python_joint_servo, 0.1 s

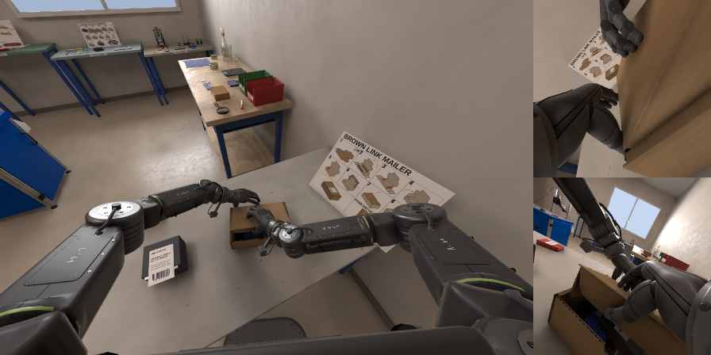R joints 56 34 -105 109 -22 -46 113, 451 25 109, 24 45 -86, 86 31 40, 41, tips 15 12 105, 18 64 105, 4 67 105, -10 75 102, -23 62 91. L joints 63 22 -102 50 -23 38 72, 567 45 48, 13 -30 -95, -8 95 -31, 81, tips 14 6 103, 18 -86 105, 3 -89 105, -10 -90 102, -24 -88 86. Torso joints 832. Base. Camera 133 -6 701, 67 -5 -74, -7 -100 0
right.servo_j([0.982, 0.597, -1.839, 1.911, -0.387, -0.794, 1.968])
right.gripper.move(0.041)
right.move_thumb(0.015, 0.012, 0.105)
right.move_index(0.018, 0.064, 0.105)
right.move_middle(0.004, 0.067, 0.105)
right.move_ring(-0.010, 0.075, 0.102)
right.move_little(-0.023, 0.062, 0.091)
left.servo_j([1.093, 0.383, -1.784, 0.877, -0.396, 0.669, 1.254])
left.gripper.move(0.081)
left.move_thumb(0.014, 0.006, 0.103)
left.move_index(0.018, -0.086, 0.105)
left.move_middle(0.003, -0.089, 0.105)
left.move_ring(-0.010, -0.090, 0.102)
left.move_little(-0.024, -0.088, 0.086)
torso.move(0.832)
base.move(0.000, 0.000, 0.000)

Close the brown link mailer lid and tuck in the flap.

right.servo_j([1.076, 0.578, -1.885, 1.888, -0.161, -0.733, 1.902])
right.gripper.move(0.044)
right.move_thumb(0.014, 0.011, 0.105)
right.move_index(0.018, 0.067, 0.105)
right.move_middle(0.003, 0.068, 0.105)
right.move_ring(-0.010, 0.078, 0.102)
right.move_little(-0.023, 0.065, 0.091)
left.servo_j([1.090, 0.404, -1.785, 0.918, -0.395, 0.622, 1.268])
left.gripper.move(0.079)
left.move_thumb(0.016, 0.006, 0.103)
left.move_index(0.018, -0.081, 0.106)
left.move_middle(0.003, -0.090, 0.105)
left.move_little(-0.024, -0.088, 0.085)
